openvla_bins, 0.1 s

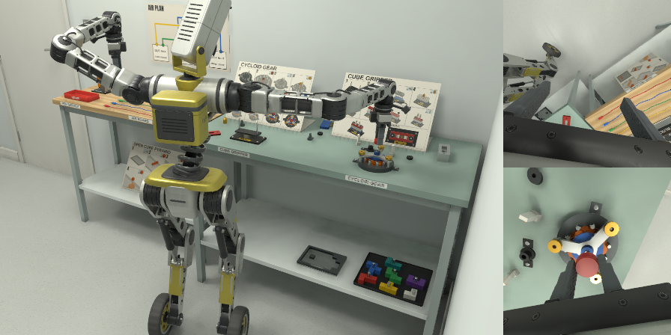R 497 -108 1772, 0 90 43, -5 43 -90, 33. L -577 -425 1960, 0 90 43, -18 -43 89, 110. Base. Camera 778, 0 -90 -43

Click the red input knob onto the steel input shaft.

128 128 128 128 128 128 53 128 128 128 128 128 128 255 128 128 128
